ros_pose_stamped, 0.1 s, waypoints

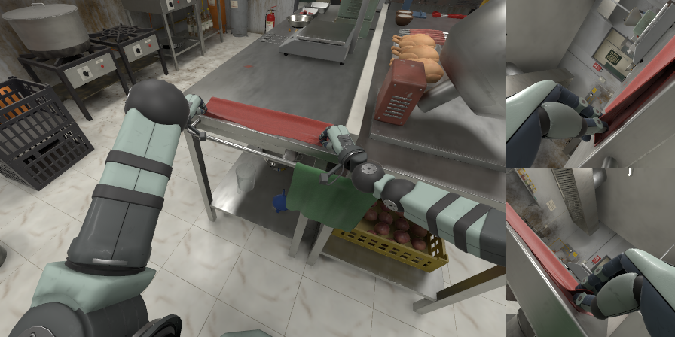R 687 67 878, 61 46 -64, 50 39 77, 0, tips 13 30 104, 18 40 105, 4 37 105, -11 38 102. L 667 482 878, 72 13 -68, -67 -11 -74, 0, tips 14 -34 106, 19 -43 106, 4 -40 107, -10 -38 102. Camera 128 35 1298, 62 29 -73, 43 -90 0
right_pose: {position: {x: 0.6866, y: 0.0674, z: 0.8781}, orientation: {x: 0.400, y: 0.812, z: 0.379, w: 0.191}}
right_gripper: {position: 0.0000}
right_thumb: {thumb_x: 0.0132, thumb_y: 0.0301, thumb_z: 0.1040}
right_index: {index_x: 0.0176, index_y: 0.0399, index_z: 0.1046}
right_middle: {middle_x: 0.0037, middle_y: 0.0375, middle_z: 0.1047}
right_ring: {ring_x: -0.0107, ring_y: 0.0384, ring_z: 0.1023}
left_pose: {position: {x: 0.6665, y: 0.4821, z: 0.8780}, orientation: {x: -0.701, y: 0.589, z: -0.256, w: 0.310}}
left_gripper: {position: 0.0000}
left_thumb: {thumb_x: 0.0145, thumb_y: -0.0343, thumb_z: 0.1059}
left_index: {index_x: 0.0191, index_y: -0.0431, index_z: 0.1059}
left_middle: {middle_x: 0.0041, middle_y: -0.0401, middle_z: 0.1065}
left_ring: {ring_x: -0.0105, ring_y: -0.0385, ring_z: 0.1024}

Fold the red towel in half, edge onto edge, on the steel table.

right_pose: {position: {x: 0.6873, y: 0.0673, z: 0.8821}, orientation: {x: 0.400, y: 0.812, z: 0.379, w: 0.191}}
right_thumb: {thumb_x: 0.0132, thumb_y: 0.0321, thumb_z: 0.1030}
right_index: {index_x: 0.0176, index_y: 0.0419, index_z: 0.1046}
right_middle: {middle_x: 0.0027, middle_y: 0.0435, middle_z: 0.1047}
right_ring: {ring_x: -0.0107, ring_y: 0.0454, ring_z: 0.1023}
left_pose: {position: {x: 0.6667, y: 0.4829, z: 0.8826}, orientation: {x: -0.704, y: 0.586, z: -0.257, w: 0.309}}
left_gripper: {position: 0.0001}
left_thumb: {thumb_x: 0.0135, thumb_y: -0.0443, thumb_z: 0.1019}
left_index: {index_x: 0.0171, index_y: -0.0381, index_z: 0.1039}
left_middle: {middle_x: 0.0031, middle_y: -0.0421, middle_z: 0.1045}
left_ring: {ring_x: -0.0115, ring_y: -0.0455, ring_z: 0.1024}
